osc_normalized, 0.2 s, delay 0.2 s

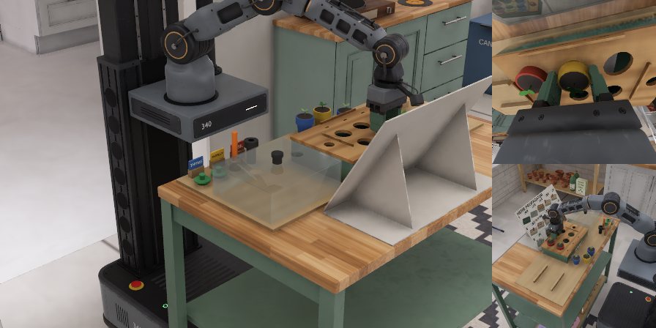R 633 130 104, 0 0 -100, 0 -100 0, 48. Camera 1665 -1309 833, -66 62 -43, 69 73 -1

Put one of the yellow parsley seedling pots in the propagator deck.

[-0.001, -0.006, -0.009, 0.000, 0.000, 0.000, 0.18]
